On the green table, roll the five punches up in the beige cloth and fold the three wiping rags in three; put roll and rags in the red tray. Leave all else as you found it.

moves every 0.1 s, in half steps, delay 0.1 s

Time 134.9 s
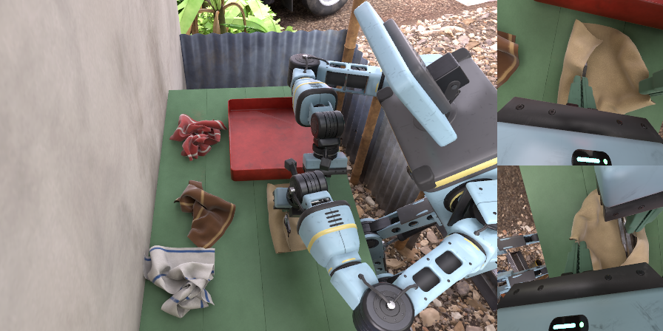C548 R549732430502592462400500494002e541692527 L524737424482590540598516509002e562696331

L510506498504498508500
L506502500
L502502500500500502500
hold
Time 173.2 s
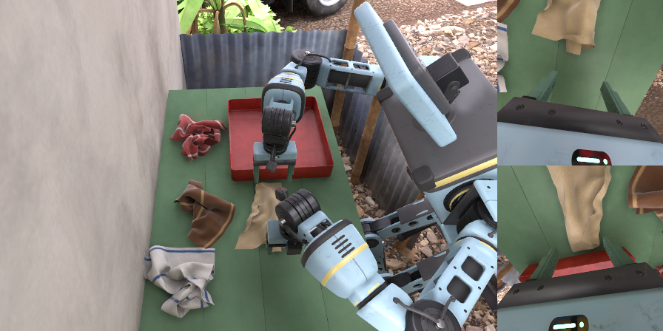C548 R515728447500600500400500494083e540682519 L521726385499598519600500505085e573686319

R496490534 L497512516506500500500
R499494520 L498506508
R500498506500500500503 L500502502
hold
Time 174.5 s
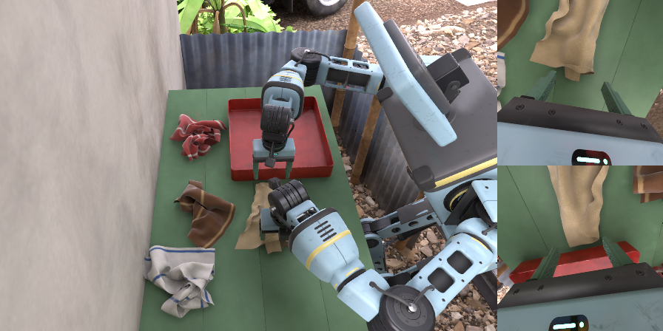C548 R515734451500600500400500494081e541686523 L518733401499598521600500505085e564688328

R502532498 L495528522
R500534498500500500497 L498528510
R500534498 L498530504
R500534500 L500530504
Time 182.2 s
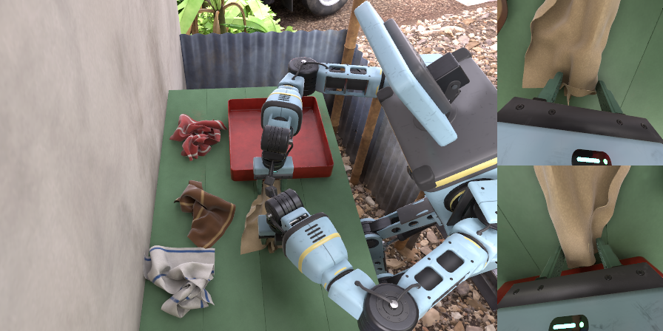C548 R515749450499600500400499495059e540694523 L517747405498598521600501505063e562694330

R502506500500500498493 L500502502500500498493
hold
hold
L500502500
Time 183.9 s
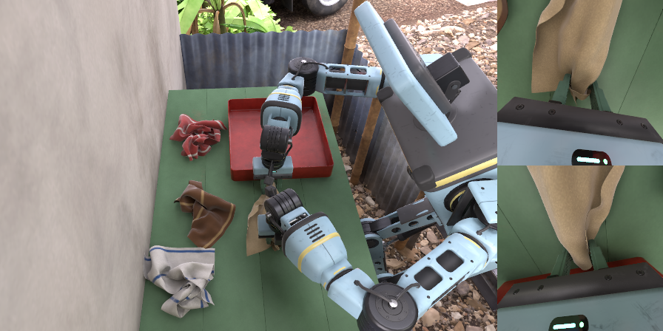C548 R515749450499600499400499494033e540694523 L516747405498598521600500506035e562694331

hold
L500502502
hold
R502506498502500498493 L500502500500500500493
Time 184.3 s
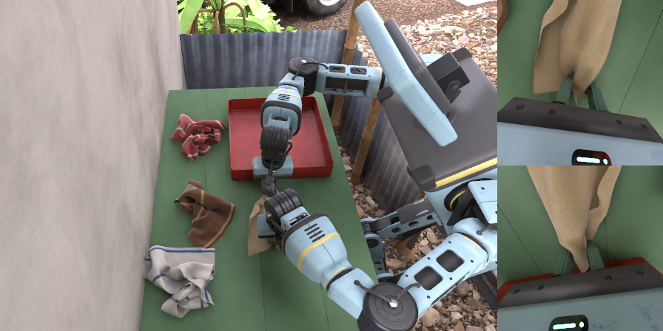C548 R515749450499600499400499494026e540694523 L516747405498598521600500506028e562694331

hold
R502506500500500498500 L498502500
hold
R502506500500500498493 L500502502500500498492
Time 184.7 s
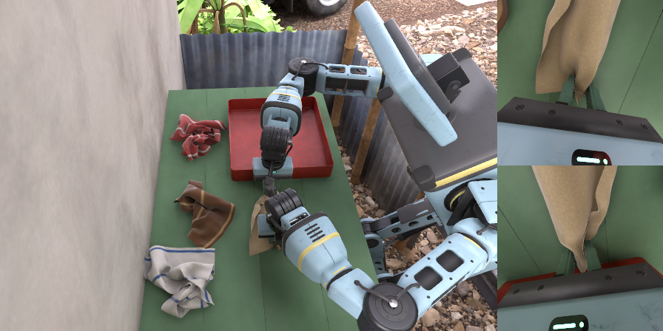C548 R515749450499600500400499495020e540693522 L516747405498598521600501506022e562694331

hold
R500506500
hold
R500506500500500500493 L498502500500502500492
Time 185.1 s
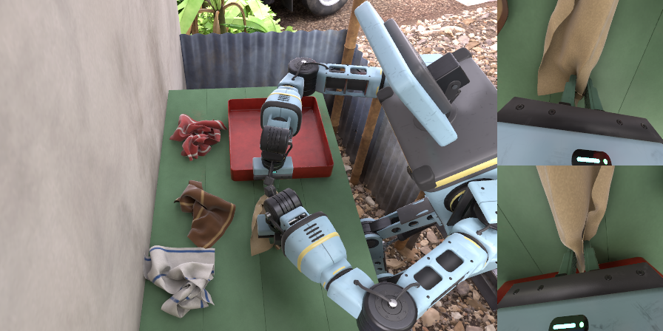C548 R515749450500600500400500495015e540693522 L516747405499598521600500506016e562694331

hold
hold
R500506498500500498500
R500506498500500498495 L500502500500500500494
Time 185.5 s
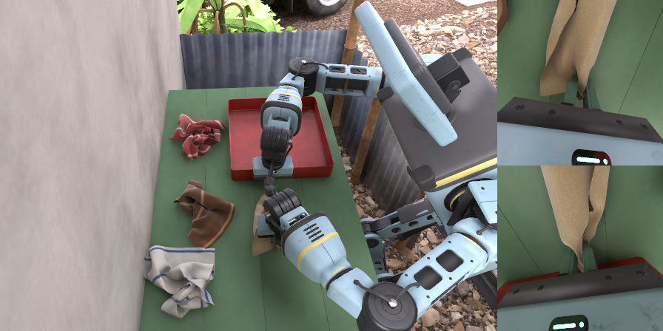C548 R515749450499600500400499495011e540693522 L516747405499598521600500505011e562694331

L498502502500500500494
L498504502500500500494
hold
hold
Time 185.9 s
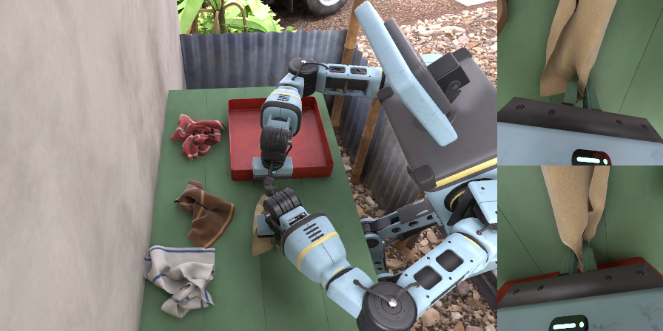C548 R515749450500600500400500495011e540693522 L516747405499598521600500505011e562694331

hold
hold
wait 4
R500500498 L500496500
R500494498 L500490500
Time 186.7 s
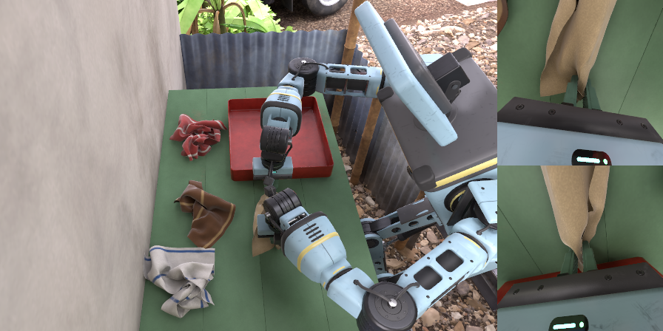C548 R515749450500600500400500495011e540693522 L516747405499598521600500505011e562694331

R502484500 L500484500
R502476500 L500478502
R500472500 L500474502
R500472498e500480500 L500472500
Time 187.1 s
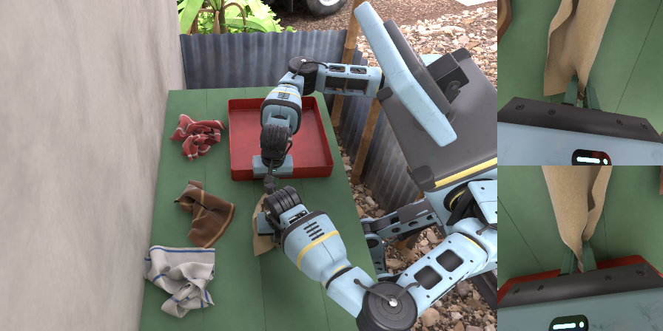C548 R515746450500600500400500495010e540691522 L516743405499598521600500505011e561692331

R502470498e500476498 L500472500
R502470500 L502472500
R500472500 L502474500
R500476500 L502478500
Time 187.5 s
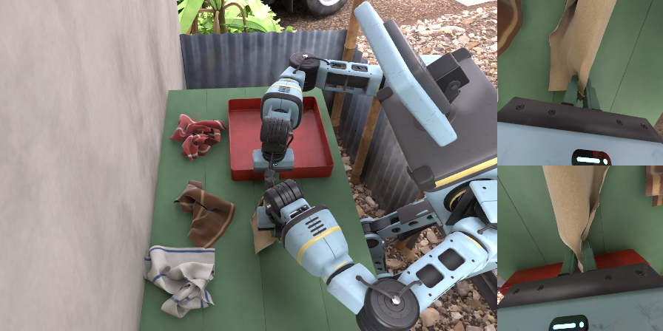C548 R515740450500600500400500495010e540687522 L517738405499598521600500505011e561690331

R500478500 L500480500
R500482500 L500482500
hold
L500496500
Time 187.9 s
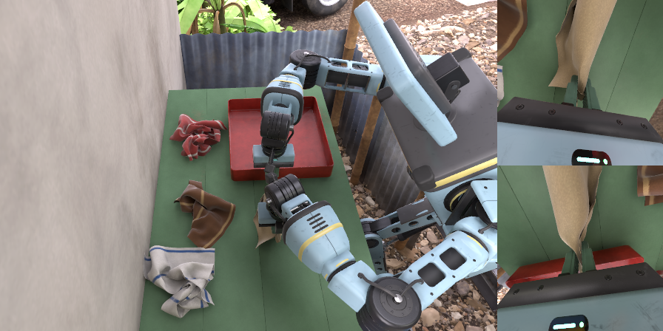C548 R515736450500600500400500495008e540686522 L517734405499598521600500505011e561689331

hold
hold
hold
hold
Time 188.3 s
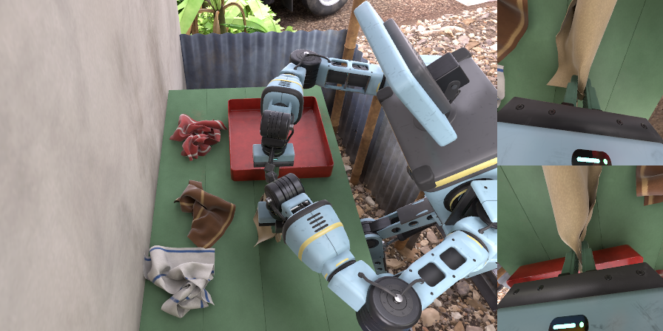C548 R515736450500600500400500495008e540686522 L517734405499598521600500505011e561689331

R506478502 L504480502
R510458502 L510458502
R514440503498498500500 L514440503e504466498
R514434505 L516432505
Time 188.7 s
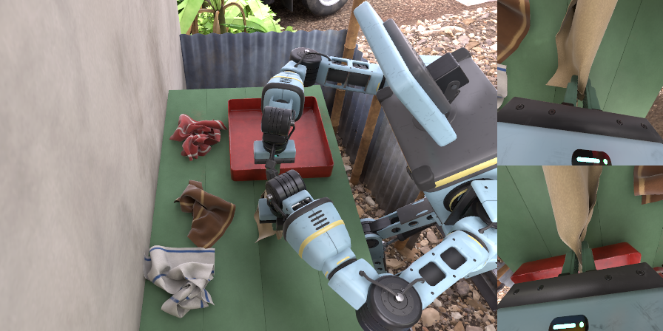C548 R516730450500600500400500495008e541682522 L518728406499598521600500505011e562685331

R516432507 L516430507
R518434507 L518434507
R520446507 L520448507
R522460509e510464508 L522460509
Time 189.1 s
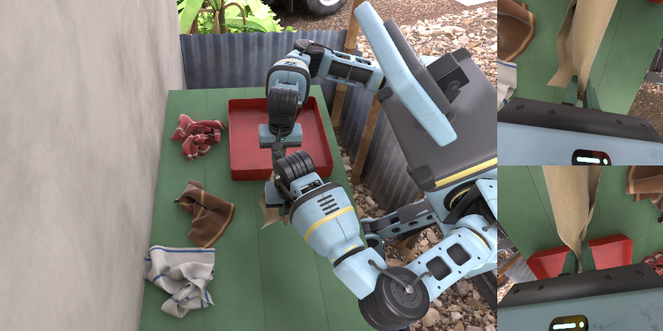C548 R519715451500600499400500495008e542675524 L522714407499598521600500505011e562678332

R523476513500500498500e513462517 L525476513
R527486519500500496500e511478521 L529486519500500498500
R535492528500498492500e511494531 L537490528500500492500
R540492536500498490500 L542490536500502490500
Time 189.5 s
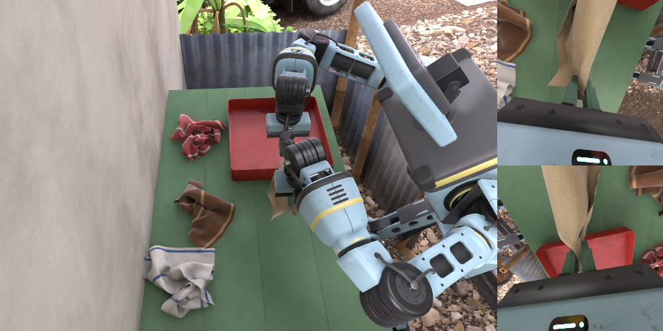C548 R525711455502600500400502495008e545670529 L527709410500598521600499506011e561676334

R546492544501500488500 L546492544500502490500e489484523
R550492551501500486500 L548492548503500488500
R551494555501500486500 L551492555503500486500
R553494559501500484500e527496555 L553494559501500484500
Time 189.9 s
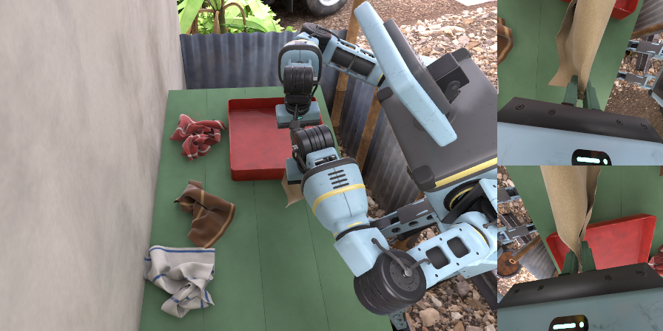C548 R535709465511599500401511495008e548671539 L538708421509597522599490505011e558674340

R553494563501498484500e535488560 L551494561501500484500
R551494565501498486500e537494560 L551494563501500486500
R549496562501500488500e537502558 L547494562501500488500
R543498562501500488500 L543496562502500490500
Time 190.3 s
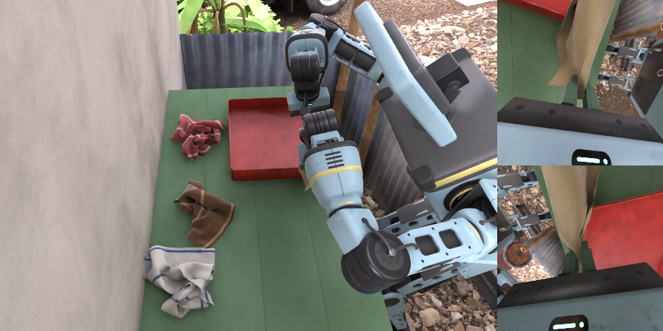C548 R546708479521598501402521494008e556670552 L549707434519596522598479505011e554672351

R537498560 L537496560502500492500
R533498558500498494500 L533498558
R529498558 L529498558
R525502559500500498500 L525500557e493484552
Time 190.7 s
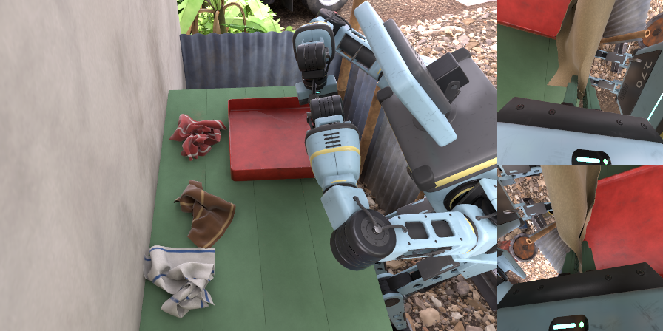C548 R554708492526597501404526494008e565673564 L557707448524595522597475505011e550671362

R523506561 L523504561
R521508565 L521508563
R519508565 L519510565
R519510565e560514541 L519510565
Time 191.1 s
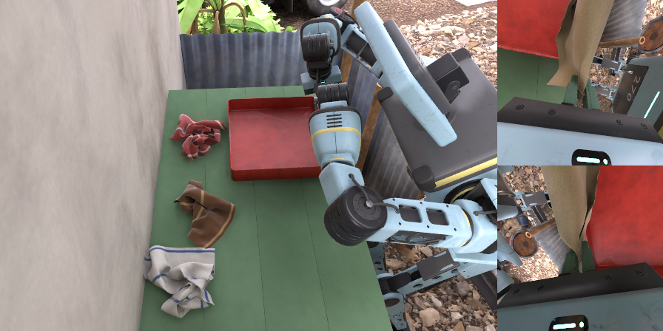C548 R559710506526597501404526495008e576678574 L562708462524595522597475505011e549669375

R517512565 L517510565
R515510563 L517510563e503498562
R513510557 L515510557e505496554
R513510553 L514510551e506500550
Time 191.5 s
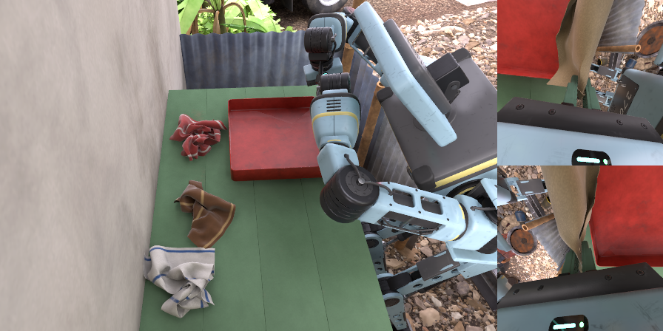C548 R563712520526597501404526495008e589682582 L565711476524595522597475505011e549669389

R512508545 L512508543e506500542
R510506535 L510506535
R505504518 L505502520
R502500506
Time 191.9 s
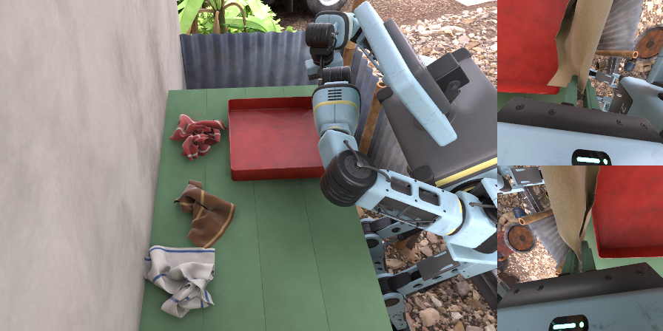C548 R565714529526596501404526495008e597685585 L568713485524595522597475505011e550669396

hold
hold
hold
R492504500500498494500 L492502500500500492500
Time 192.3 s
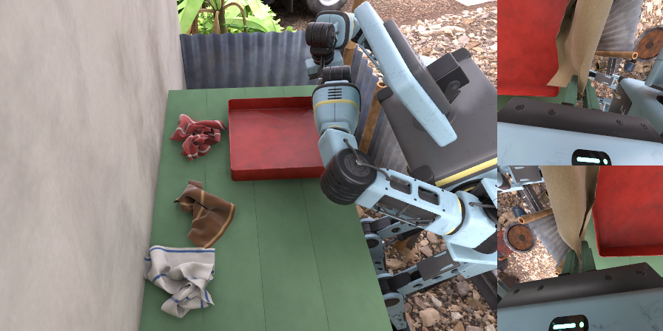C548 R565714529526596501404526495008e597685585 L568713485524595523597475505011e550669396

R482510499501498486500 L484510499501500484500
R474516499501500478500e467490486 L476516497501500478500
R472516499501500476500e465480484 L472516497501500476500
R472518497501500476500e461484482 L470518499503500476500
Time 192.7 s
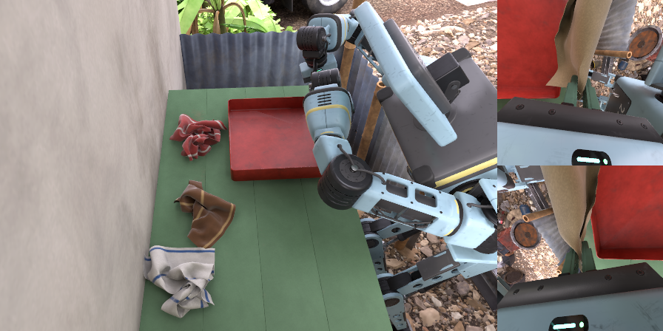C548 R561717529538593502408538495008e590682582 L564715485536591523593462505011e548677396

R472520497501500476500e459486480 L472520499503500476500
R472522499501498480500e465488482 L474522499501500480500
R476522499499498484500 L476524499501500486500
R480524499499500488500 L480526499500500490500
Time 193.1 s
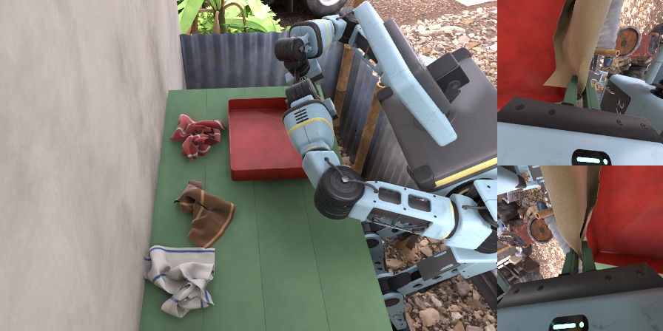C548 R555722529552585503415553495008e582681578 L558720484550583524585448505011e548685397

R484526499500500492500 L484526499500500492500
R486528499 L486528499500502494500
R488528497500498496500 L488530499500502496500
R488526497 L490526500
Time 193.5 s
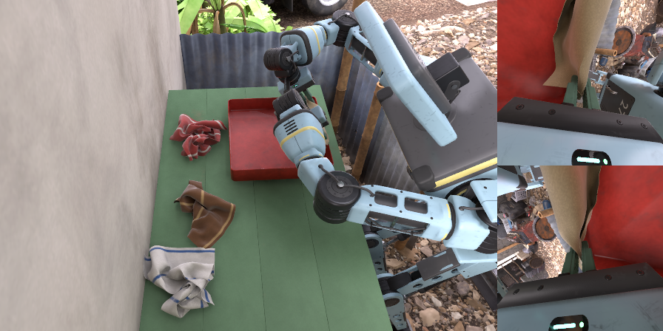C548 R551728529557582503418557496008e578682576 L554727484555580524582443504011e548691398

R490522500498500496500 L492522500500500498500
R496510500498500498500
R500502500 L500502500
hold
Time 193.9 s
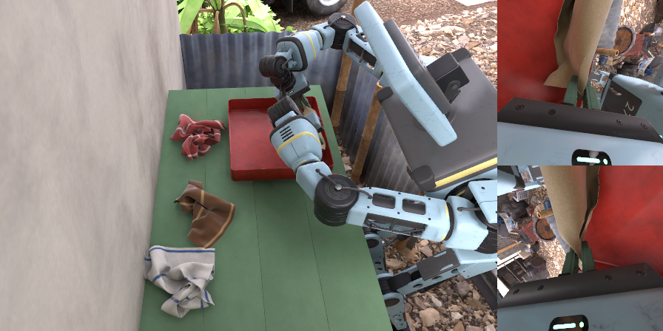C548 R550732528559581503419559496008e577683576 L553731484556579524581441505011e548693399

hold
hold
R494502500 L492502500502500498500
R486504499498500498500 L486506499
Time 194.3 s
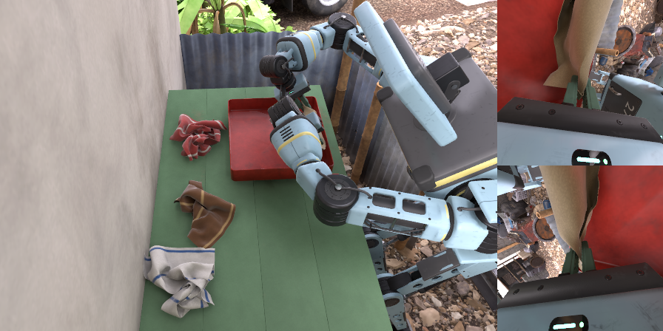C548 R550733528559581503419559496008e577684575 L552731484556579524581441504011e548693399

R482506499498500496500 L482508499500502498500
R480508499500498496500 L480508499500502498500e504500508
R478512499500498496500 L478510499500500496500e504502508
R476512497e479490483 L476512499e503504512
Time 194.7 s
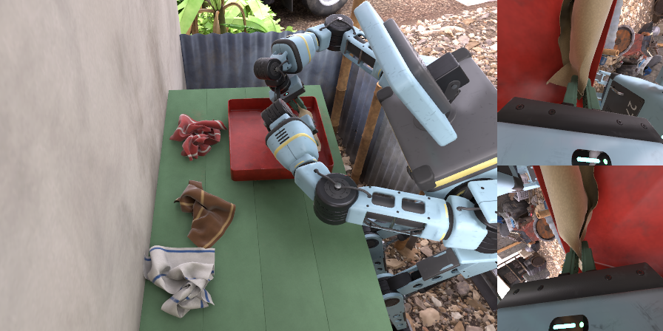C548 R545735528561579503421561495008e573684573 L548733484558578524579439504011e548694401

R476512499498500498500e481484483 L476512499
R476510499e483490485 L478510499502500500500
R478512499e481500485 L480512499
R478512497 L484510499
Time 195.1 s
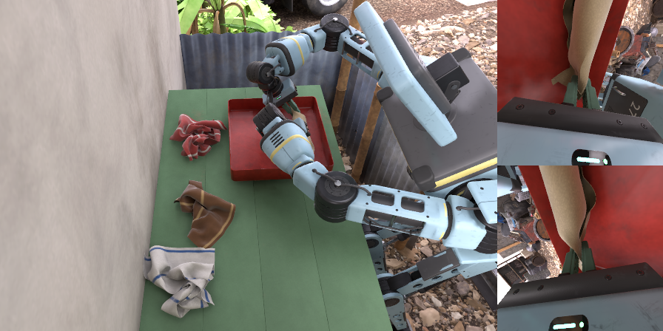C548 R540738528561579503421562495008e569682569 L543736483559577525579439504011e549695403

R486508499 L492504500
R496502500500498502500
hold
R500498500500500500500
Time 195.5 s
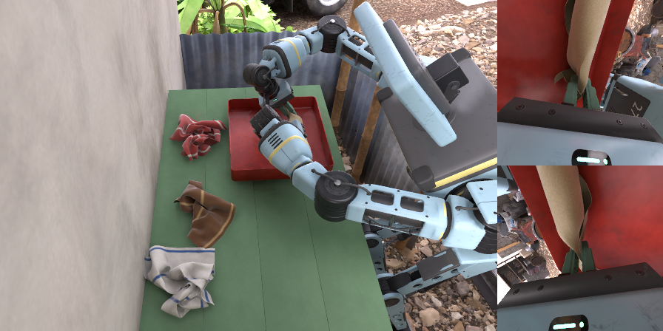C548 R538739528561579503421561495008e568682569 L542737483558577525579439504011e549696404

R500498500
hold
hold
hold
R498500500500500504500 L494502500500502506500
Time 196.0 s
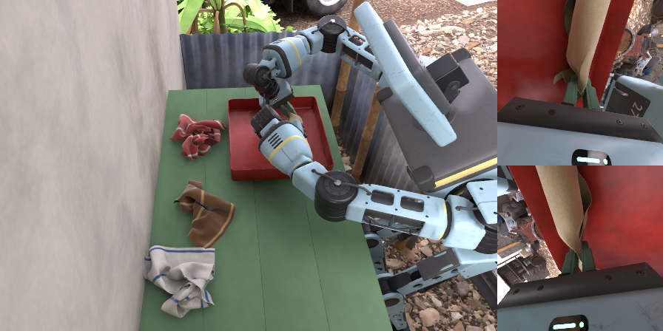C548 R538739528561579503421561495008e568682569 L542737483558577525579439504011e549696404

R494502500500500510500 L490506498500502510500
R492502498499500514500 L488506497499500514500
R490504498499500516500 L486508497499500518500
R490506500497500518500 L488510499499500518500
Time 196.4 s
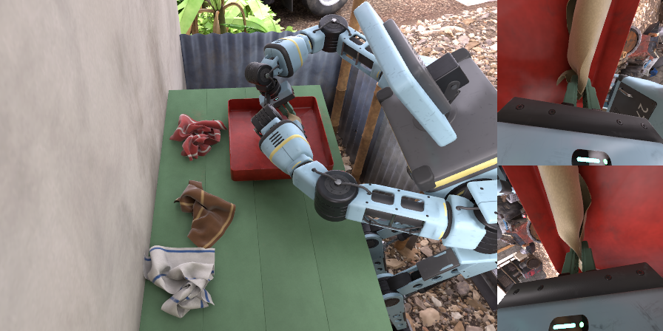C548 R537740528554584503416554496008e570682570 L540738483552582524584446504011e549694403

R492508500497500518500 L490512500499500518500
R494510500499500518500 L492514500499500518500
R494512500499502518500 L494516500499500518500
R496514500499502516500 L496516500499500518500
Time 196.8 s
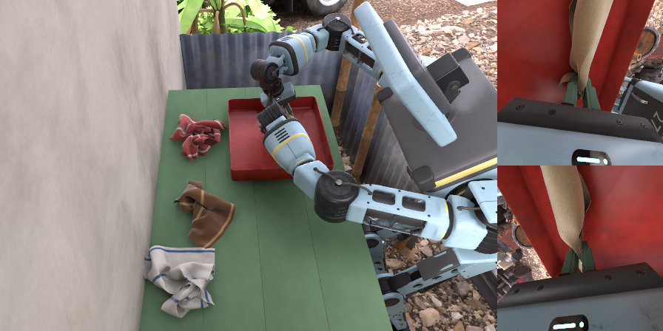C548 R535742527542591502409542495008e574683573 L538741483540589523590458505011e548693400

R496514500499500514500 L496514500499500514500e498488490
L498508500500500508500
R498502500
hold
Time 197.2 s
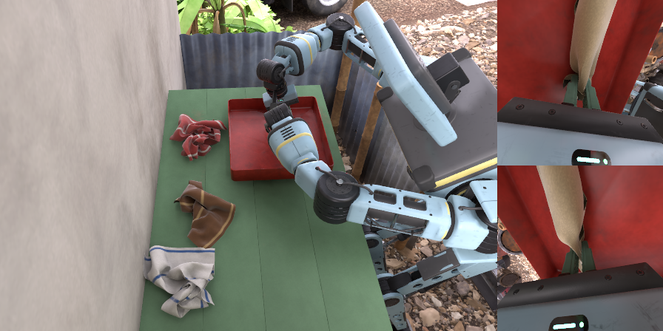C548 R535745527535594501406535495008e575683575 L537743483532592522594466505011e548691399

hold
hold
hold
hold
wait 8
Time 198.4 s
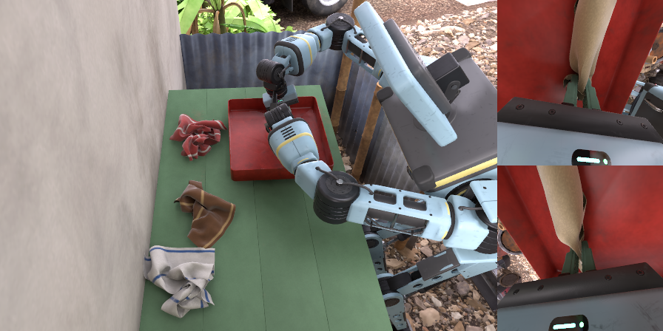C548 R535745527535594501406535495008e575684574 L537743483532592523594466505011e548691399

hold
hold
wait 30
R500498500 L500500500500502500506
R500498500502502502511 L500500500500502502510
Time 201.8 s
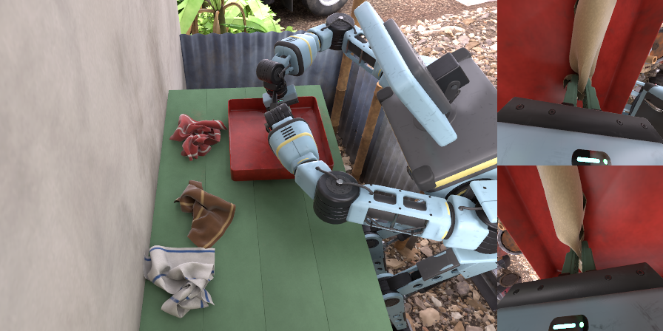C548 R535745527535594501406535495008e575683574 L537743483532592522594466505011e548691399

R500498500 L500498500500500502507
R500496500500500502516 L500496498500500502509
R500496500 L500494500
R500496500500500502512 L500494500500500502516
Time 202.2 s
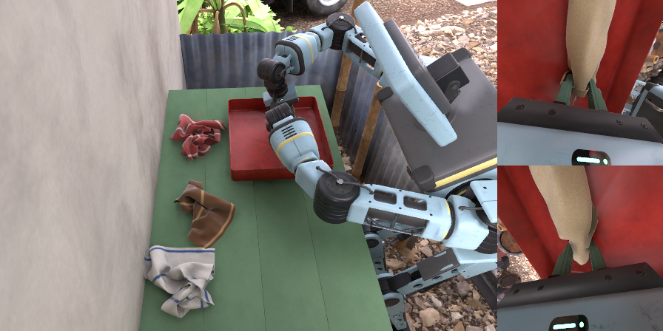C548 R534744527533594501406533495030e576683575 L537743483531592522594467505030e548690399

R500494500 L500494500
R500494500500500502513 L498494500500500502512
R500492500500500502500 L498492500500500502500
R500490500500500504507 L500490500500500504507
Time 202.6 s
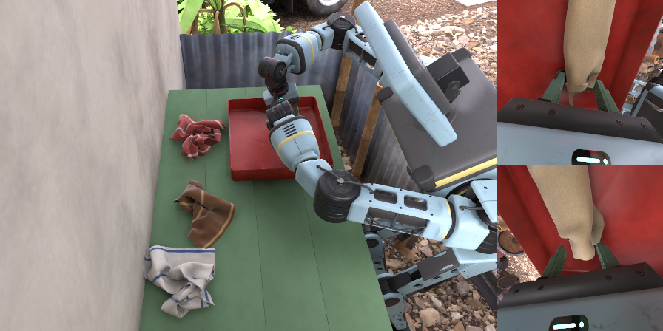C548 R534742527532595501405532495055e577683575 L537741483530593522595468505055e548689399

R498488500500500504500 L498488500500500504500
R498486500500500504500 L498486500500500504500
R496480500500500504500 L496480500500500504500
R496474500500500504503 L496474498500500506503
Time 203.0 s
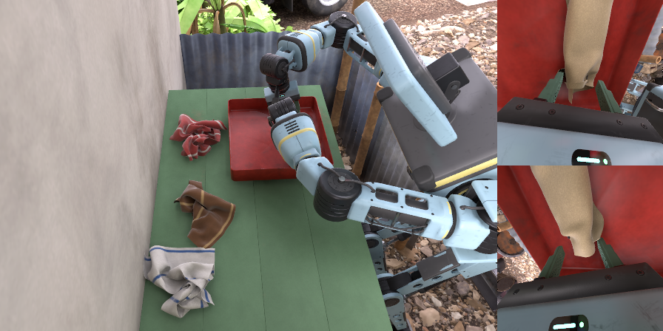C548 R534739527529596501404529495063e578682576 L536738483527594522596471505062e548687398

R496468500500500506500e508484502 L494468496500500506500
R494462500500500508500 L494464496500500506500
R492458500500500508500 L492458494500500508500
R490454500500500510500 L491454490500500510500e503460488
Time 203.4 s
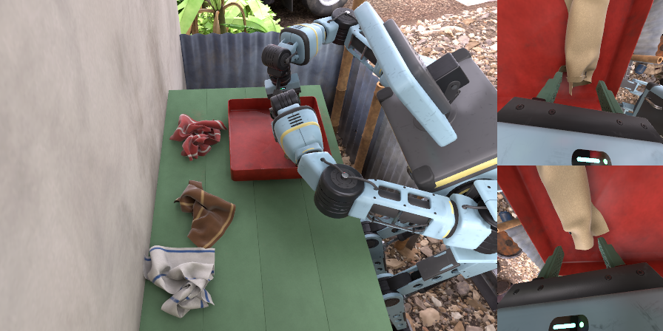C548 R532731527523597501403523495066e579679576 L535730482522595522597477505065e548682397

R486444497499500514500 L485444475499500514500
R484436493499500518495 L482438461499500520495
R481436489499500520500 L482438451499500520500
R482446491501500520500 L484444451499500518500
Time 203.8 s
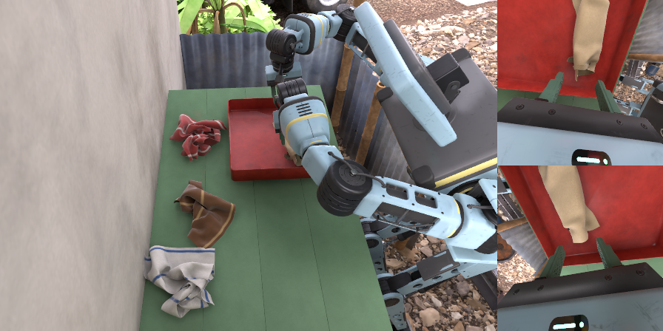C548 R529718526510599500401510495061e580675576 L531717474509597521599490505060e549672389

R490468496 L489466469499500512500
R496490498
hold
hold
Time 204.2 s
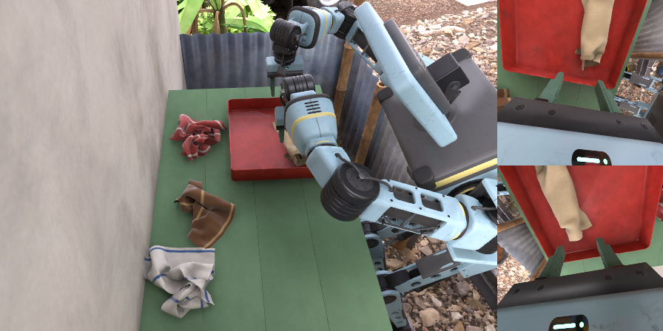C548 R527714525506600500400506495061e580674576 L530712470504598521600495505060e549669385

hold
hold
B504500500
B517500500
B530500500
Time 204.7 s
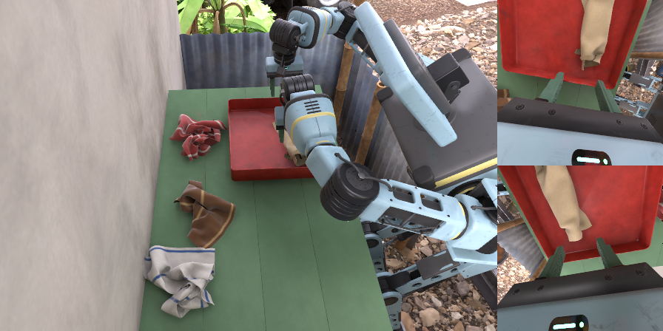C548 R526714525505600500400505495061e577674576 L530712470504598521600495505060e546669385

B536500500
B530500500
B515500499
hold
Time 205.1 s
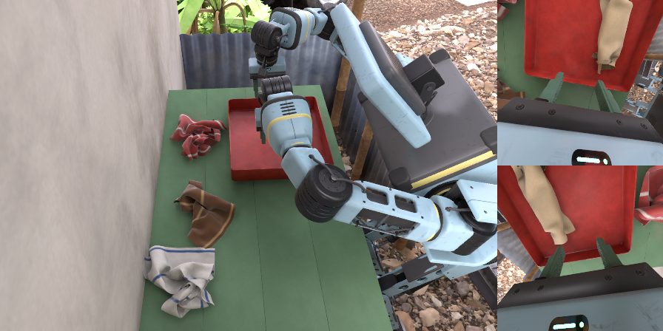C548 R511715524506600501400506495061e565674575 L514713469504598521600494505060e534669385

hold
hold
hold
hold
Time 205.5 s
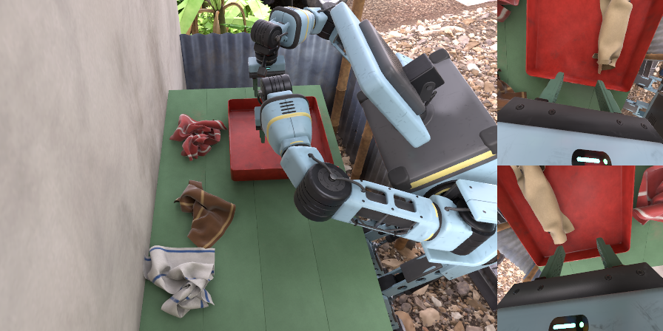C548 R513714525506600500400506496061e566674575 L516712470504598521600495505060e535669385

hold
hold
hold
R489498479498500500497 L499496478
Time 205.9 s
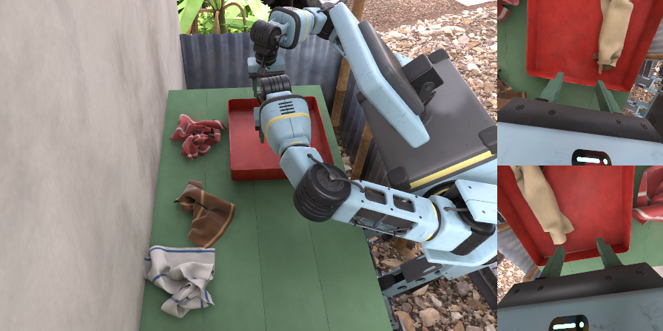C548 R513714525506600500400506496061e566674575 L516712470504598521600495505060e535669385

R480496459498500502500 L502492454502500502500
R473496443498500504500 L501488434
R469494434496500504494 L502484424502500502500
R465494428496500504500 L502482416502500502500e512490414
